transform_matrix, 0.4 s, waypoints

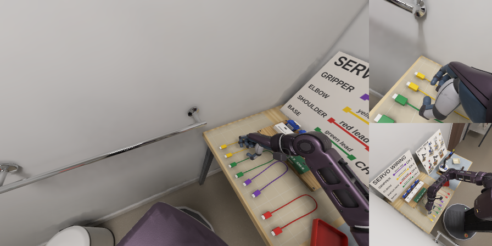R 437 47 875, -31 15 -94, 43 90 0, 15, tips 14 20 90, 14 59 92, 5 37 62, -8 34 56, -18 33 50. Base. Camera 107 50 1345, 46 43 -78, 67 -74 0
matrix: -0.848 0.431 -0.309 0.437 0.405 0.902 0.149 0.047 0.343 0.002 -0.939 0.875; gripper: 0.015; thumb: 0.014 0.020 0.090; index: 0.014 0.059 0.092; middle: 0.005 0.037 0.062; ring: -0.008 0.034 0.056; little: -0.018 0.033 0.050
base: 0.000 0.000 0.000

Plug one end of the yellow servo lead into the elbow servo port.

matrix: -0.841 0.446 -0.305 0.415 0.420 0.895 0.150 0.072 0.340 -0.002 -0.940 0.840; thumb: 0.014 0.021 0.090; index: 0.014 0.058 0.092; middle: 0.005 0.037 0.063; ring: -0.009 0.034 0.056
